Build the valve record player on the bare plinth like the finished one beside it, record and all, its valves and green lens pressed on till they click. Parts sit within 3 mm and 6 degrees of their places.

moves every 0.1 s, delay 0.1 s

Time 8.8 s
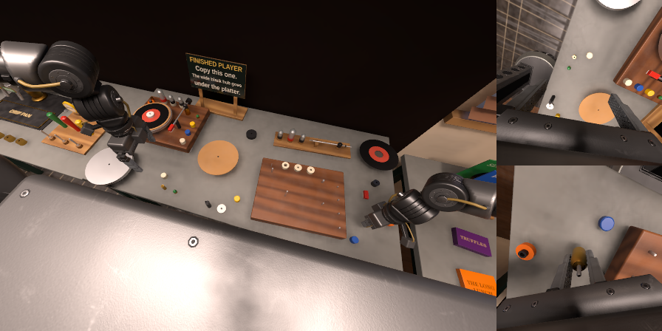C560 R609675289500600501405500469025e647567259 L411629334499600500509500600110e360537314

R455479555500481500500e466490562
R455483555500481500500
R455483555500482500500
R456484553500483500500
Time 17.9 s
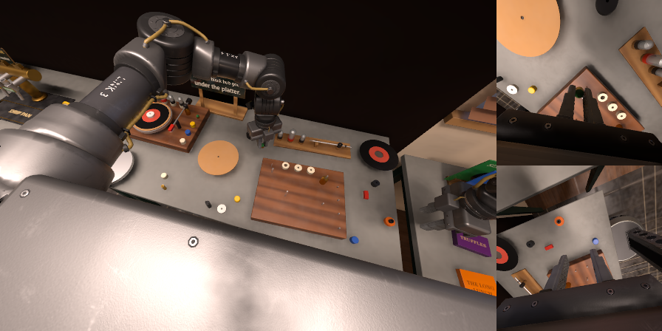C561 R619629280500600500459500409039e655542236 L511647356500600501594500535015e456553349

B500500497
L500500500499500501500 B500500486
B500500471
R501500499 L501500499 B500500455
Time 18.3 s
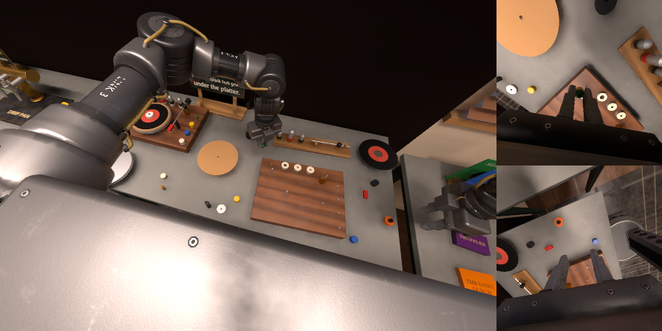C561 R620629280500600500459500409039e655542235 L511647356500600500594500535015e456553349

R502501498 L503499498 B500500443
R502500497 B500500433
B500500427
B500500424
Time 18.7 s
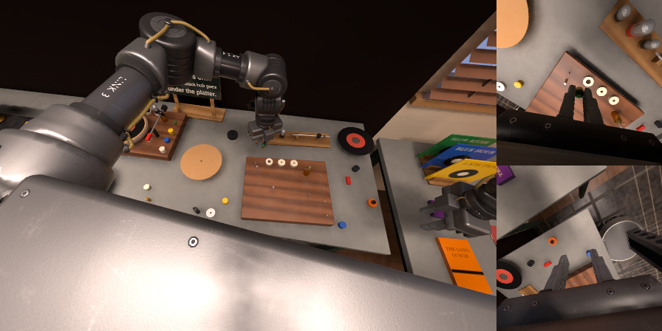C561 R620629280500600500459500409039e655542235 L511647356499600500594501535015e457553349

B500500424
B500500429
B500500437
B500500448
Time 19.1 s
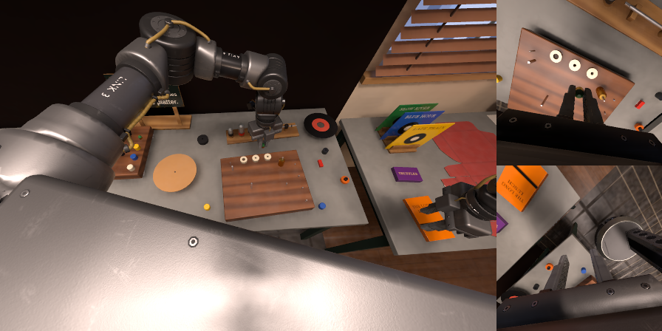C561 R620629280500600500459500409039e655542235 L511647356499600500594501535015e457553349

R499500501 B500500461
B500500475
hold
R498499502 L497500501500500499500
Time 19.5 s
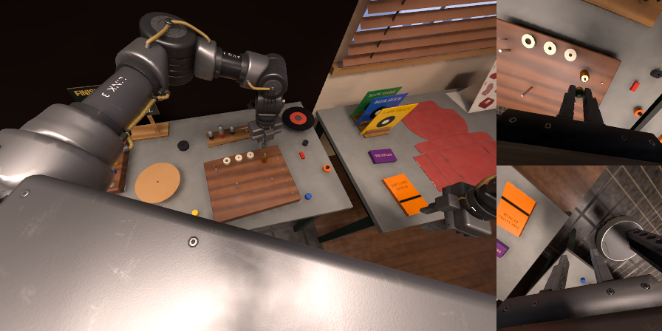C560 R619629280500600500459500409039e655542235 L511646356499600500594501535015e456553349

hold
hold
L500500499
hold
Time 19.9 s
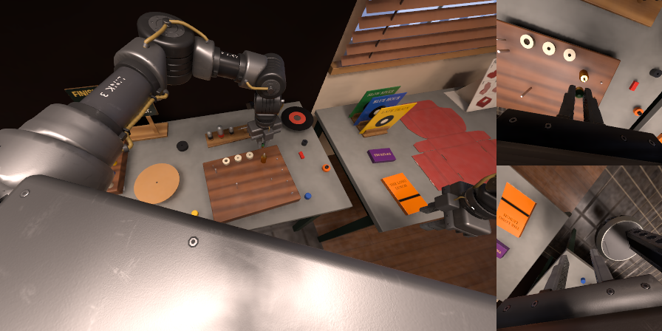C561 R620629280500600500459500409039e655542235 L511647356500600500594500535015e456553349

hold
hold
hold
L507508501500501500500
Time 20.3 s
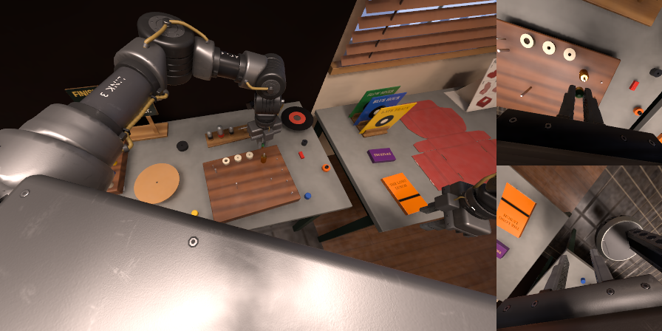C561 R619629281500600500459500409039e655542236 L511646356500600500594500535015e456553349

L516517502500503500500
L528531503500505500500
L535539505500506500500
L538544505501506500500
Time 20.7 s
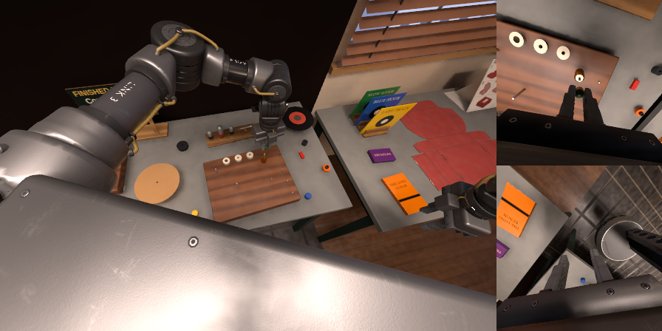C561 R620629281500600500459500409039e655542236 L516652356500600499595500531015e462557347

L535542505501506500500
L524535504
L512525502
L504513501
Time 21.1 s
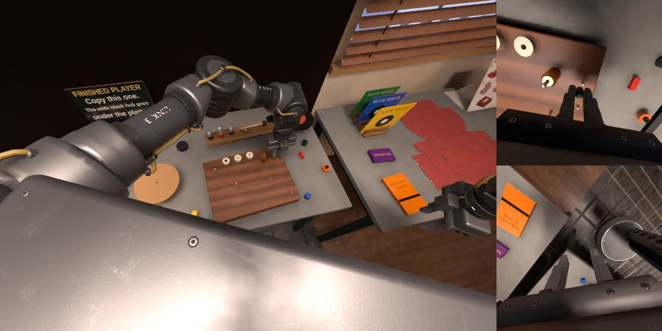C561 R619629280500600500459500409039e655542236 L529668358499600499597501524015e480569338

hold
L500501501
hold
hold
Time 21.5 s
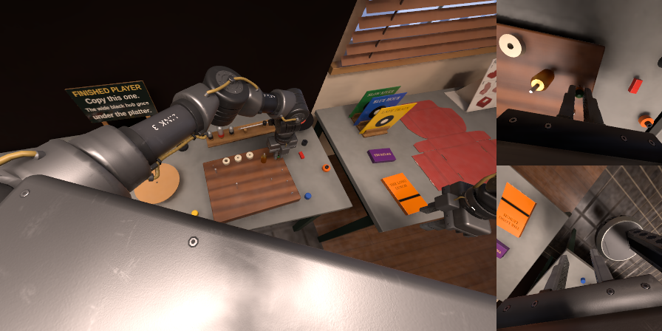C561 R620629280500600500459500409039e655542236 L530672358500600500597500524015e482572336

L500501499
L499503500
L499505500
L499506500
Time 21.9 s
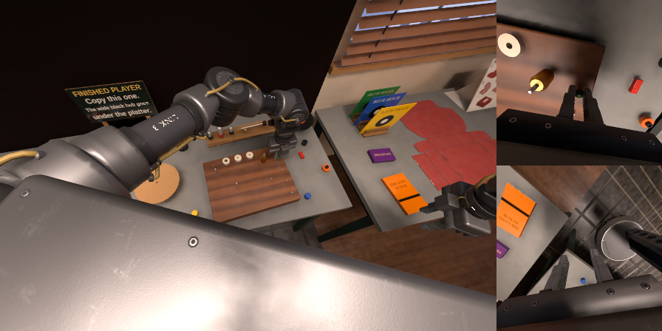C561 R619629281500600500459500409039e655542236 L530672358500600500597500524015e482572336

L500506500
L500506500
L500505500
hold
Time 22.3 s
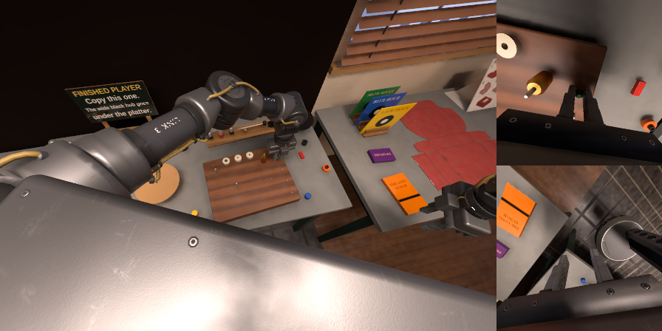C561 R619629280500600500459500409039e655542236 L530674358500600500597500524015e483574335

hold
L500500500500501500500
hold
hold
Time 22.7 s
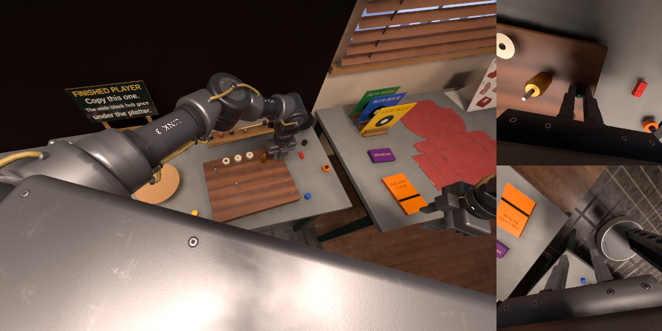C561 R619629281500600500459500409039e655542236 L530675358500600500597500524015e483575334

L500503500
L500506500
L499508499
L499510499
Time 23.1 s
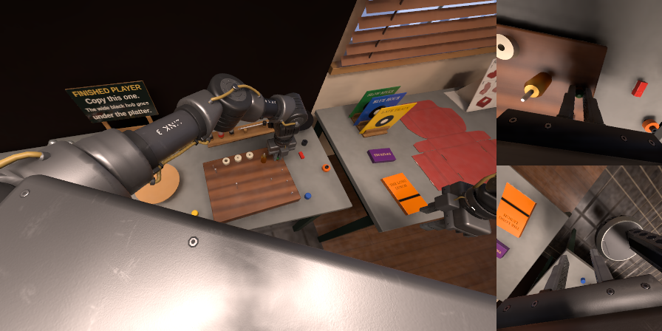C560 R619629281500600500459500409039e655542236 L530676359500600500597501524015e484575334

L499511499
hold
L499508500
L499504500
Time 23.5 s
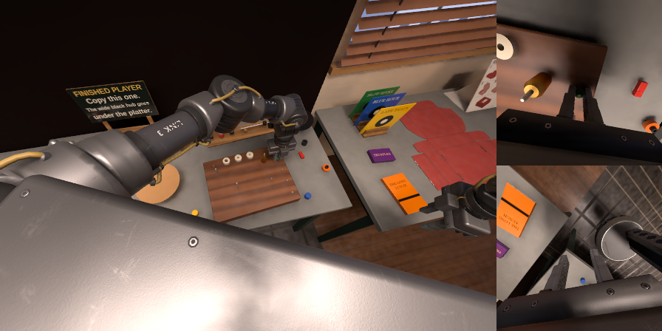C560 R620629281500600500459500409039e655542237 L530676359500600500597500524015e484576334

L499501500
L499498500
hold
hold
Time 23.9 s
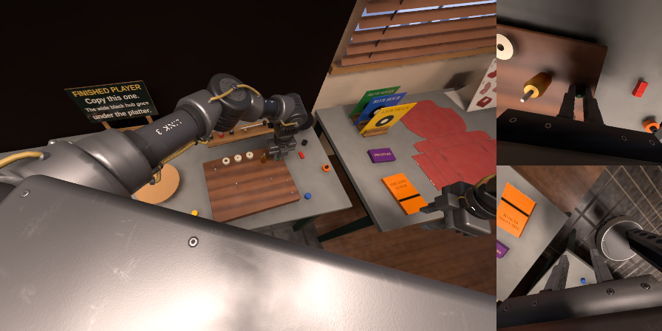C561 R619629280500600500459500409039e655542235 L530676358500600500597500524015e483575334

hold
L500499499
hold
hold
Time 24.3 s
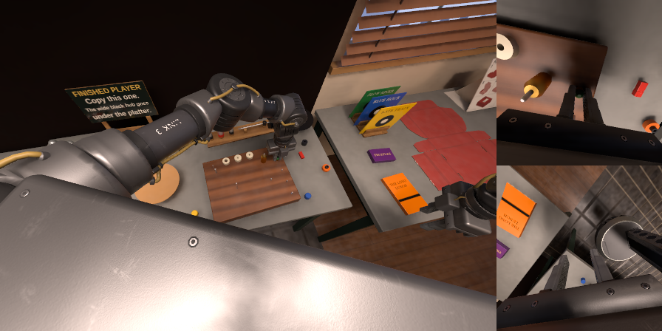C561 R619629280500600500459500409039e655542235 L530676358500600500597500524015e483575334

hold
L500500500
hold
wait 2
L500500500500500500514
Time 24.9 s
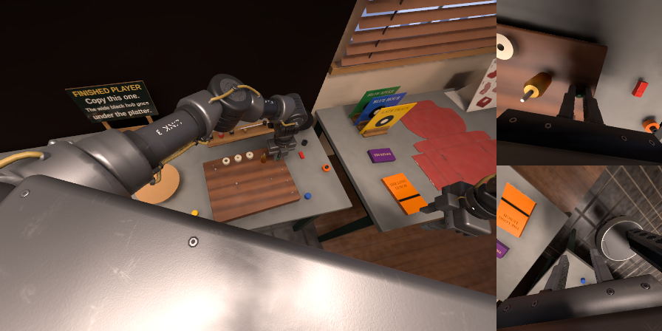C561 R619629281500600500459500409039e655542236 L530676358500600500597500524015e483575334

hold
hold
hold
hold
hold
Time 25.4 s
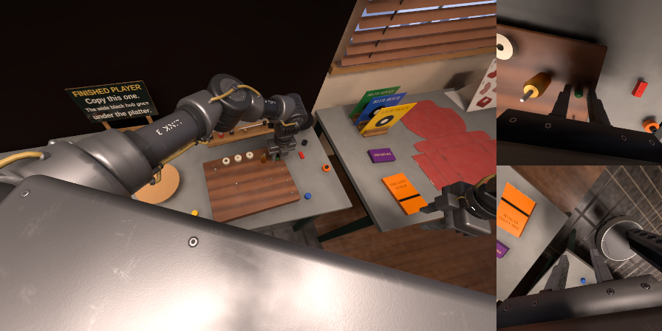C561 R619629281500600500459500409039e655542236 L530676358500600500597500524029e483575334

L499497500
L499487500
L497474501
L491460502
L481453504500499500540
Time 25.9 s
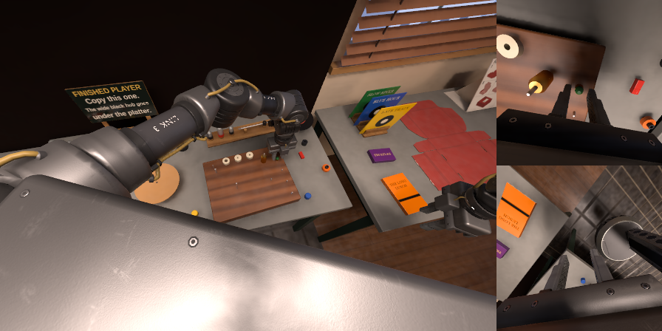C561 R619629280500600500459500409039e655542236 L530671358500600500597500524029e481572336

L463457508500496500540
L447469511499492500540
L435488515499490500536
L432503516499490500500
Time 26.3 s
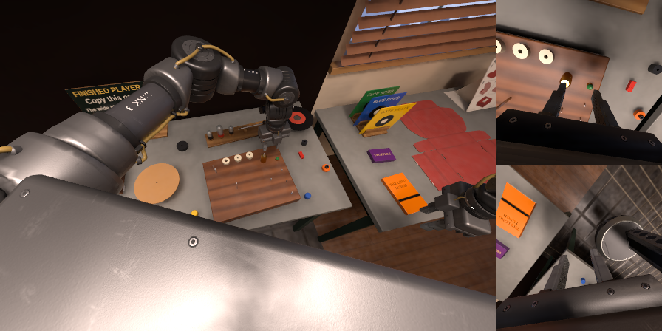C560 R619629281500600500459500409039e655542236 L518656361500600500596500528053e465560346

L432514515499491500500e440503510
L433516514500491500500
L433517514500491500500
L432517515500491501500
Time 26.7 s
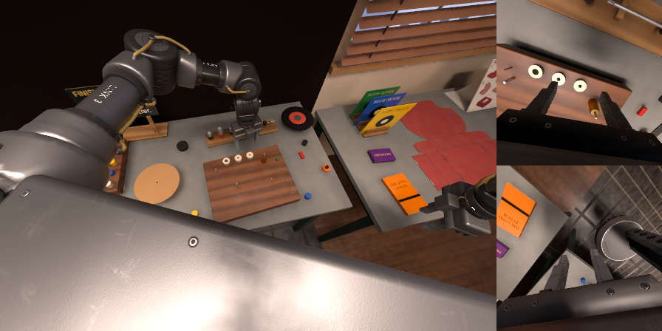C561 R620629280500600500459500409039e655542235 L493659367500600500592500540074e442561350

L432517516499492501500
L433516515500492500500
L432517515500491500500
L433516515500491500500e455504489
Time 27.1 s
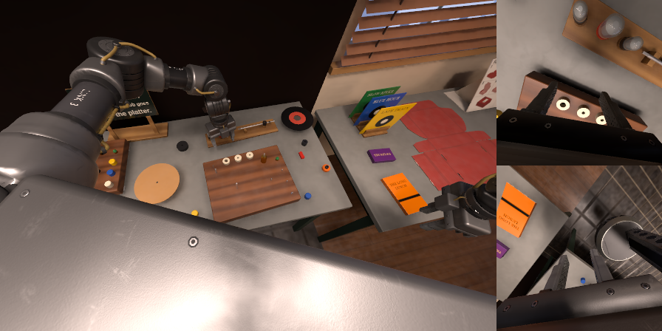C561 R620629280500600500459500409039e655542236 L467665373500600499587501550074e421564349

L434516515500491500500e463504490
L433517514500491500500
L432517515500491500500
L434517515500492500500
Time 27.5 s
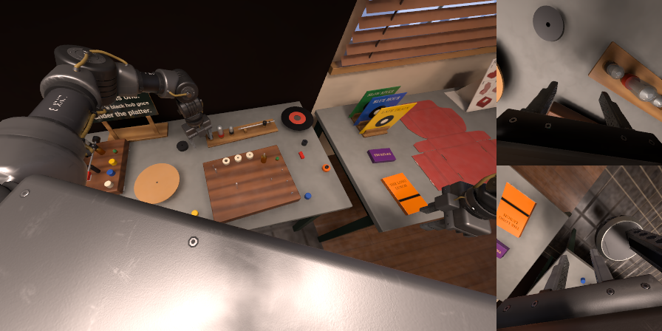C561 R619629281500600500459500409039e655542236 L441671379500600499580501560074e405566345

L440516514500492500500
L451516511500494500500
L469517507500496500500
L486516503
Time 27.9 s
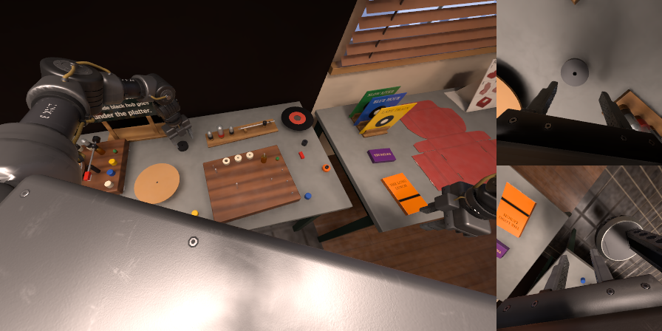C561 R620629280500600500459500409039e655542236 L418678384500600498573501568074e397570341

L497511501
L499504500501500501500
hold
L500500499
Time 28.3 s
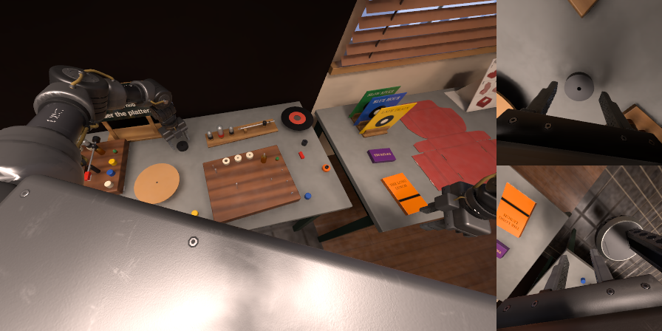C561 R619629280500600500459500409039e655542236 L414682385500600499572501569074e398573340

hold
L501504500
L501510500
L500513500
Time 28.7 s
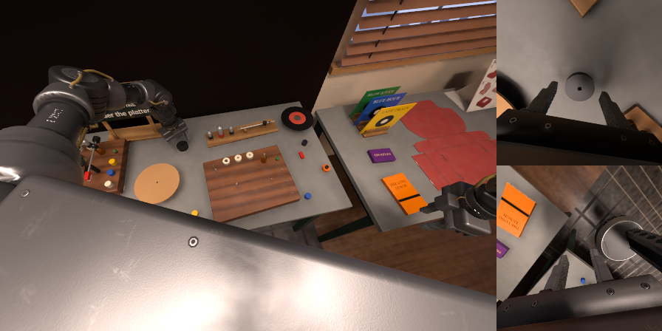C561 R620629281500600500459500409039e655542236 L414683385500600499572501569074e398574340

L499512500
L500508500
L501506499500500500460
L500503500500500500460
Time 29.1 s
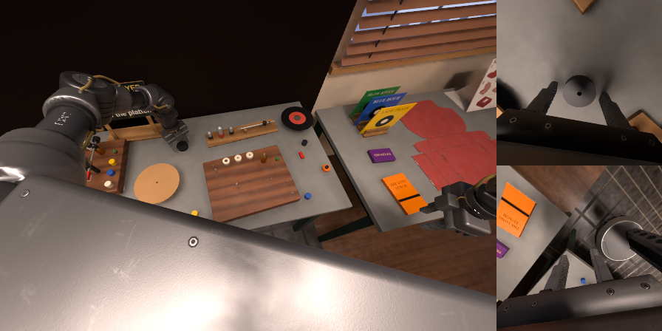C561 R619629280500600500459500409039e655542236 L414687385500600499572501569074e400577340

L500501500500500500460
L500500500500500500460
L500500500500500500460
L499500500500500500490
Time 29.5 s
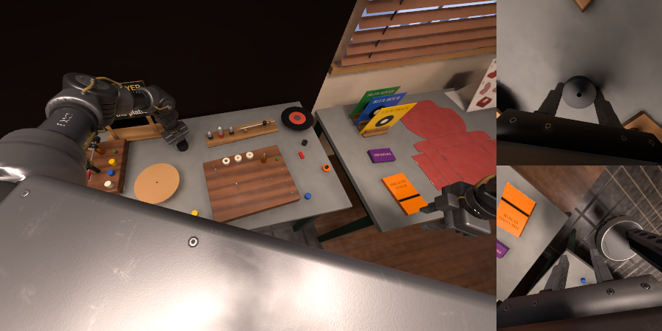C561 R619629281500600500459500409039e655542236 L414688385500600499572501569053e401578340

L500500500500500500490
L500500500500500500490
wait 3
L500490499
L502479497
L510465492500501500500e481470499
L520459482500504500500e480468500
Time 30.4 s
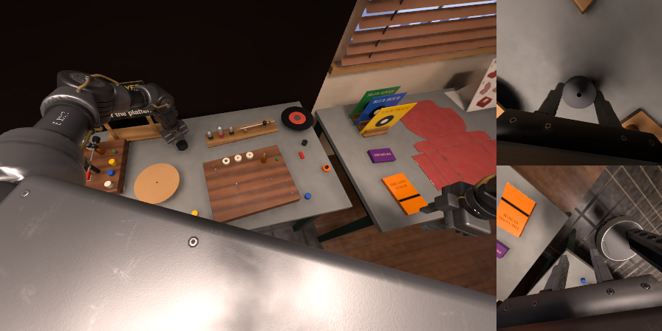C561 R619629280500600500459500409039e655542235 L414685384500600499572501569053e399575340

L534463471500507500500e484471499
L544472462499510500500e491481499
L551480456499511500500e502489503
L553483456499511500500e508492505
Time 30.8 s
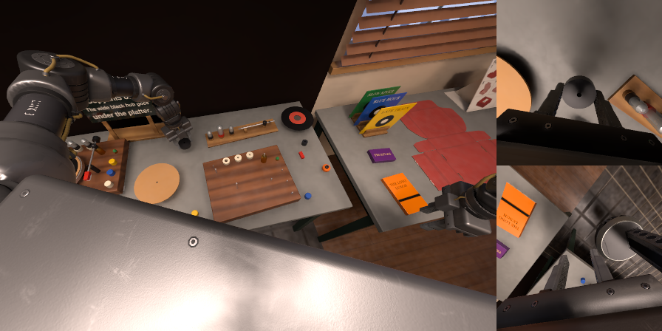C560 R620629281500600500459500409039e655542236 L426671375500600500578501563053e392564340

L554484455499511499500e517494509
L552484455499511499500
L552484455500511500500
L552484455500511500500
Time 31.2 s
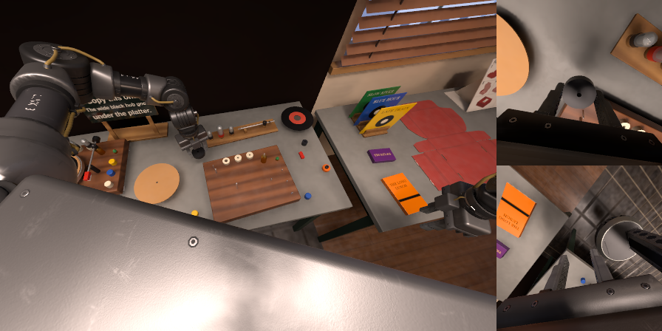C561 R619629280500600500459500409039e655542236 L446665358500600499586501551053e397562343

L552484456500511500500
L552484456499511500500e550498514
L552484455499511500500e556497513
L551486456499511500500e560495511
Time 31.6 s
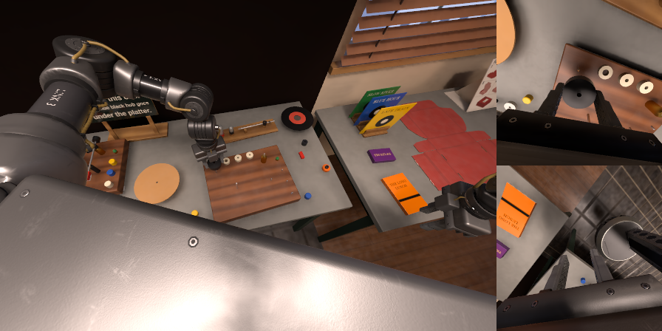C561 R619629281500600500459500409039e655542236 L465659341500600500592500538053e412561348

L545494461500510500500
L537503468500508500500
L523513479
L510516491
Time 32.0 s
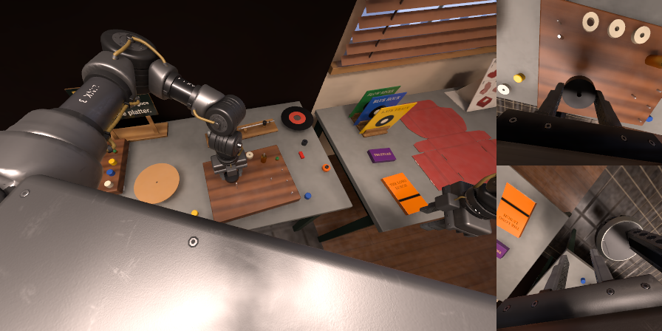C561 R619629281500600500459500409039e655542236 L483656325499600500597501525053e434562351

L501513498
hold
hold
hold
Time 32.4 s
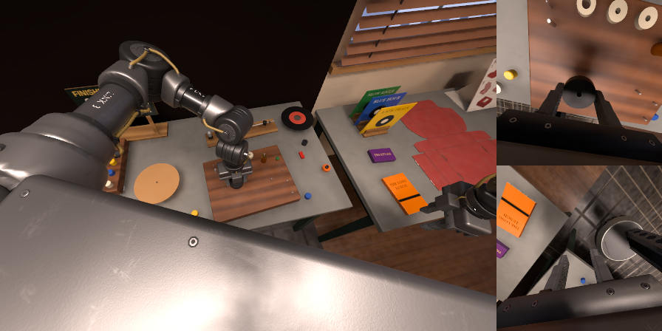C561 R620629280500600500459500409039e655542235 L486660323500600499597501524053e438566350

hold
L500501500
L500503501
L500505501
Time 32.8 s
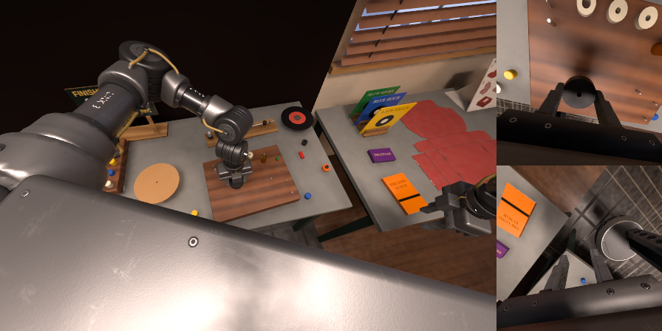C561 R619629281500600500459500409039e655542236 L485660323499600500597501524053e438566350

L500506500
L500506499
L500506500
L500506500
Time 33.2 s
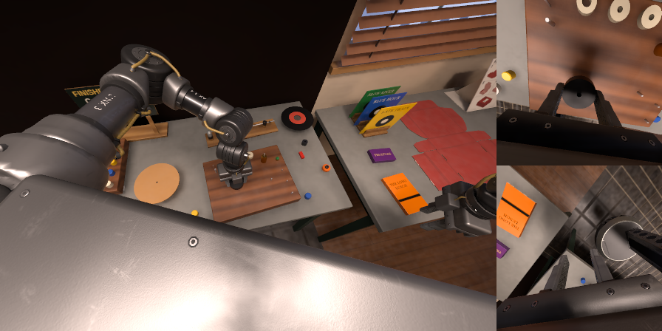C561 R619629280500600500459500409039e655542236 L486662323499600499597501524053e438568350

L500506500
L500506500
L500506500
L500506500
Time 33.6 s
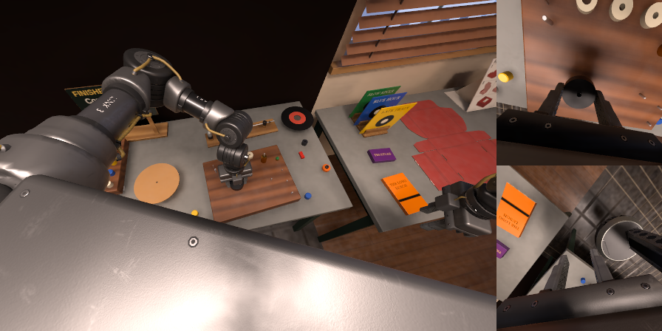C561 R619629280500600500459500409039e655542236 L486665323500600499597501524053e438570349

L500505500
L500505500
L499505500
L499506500
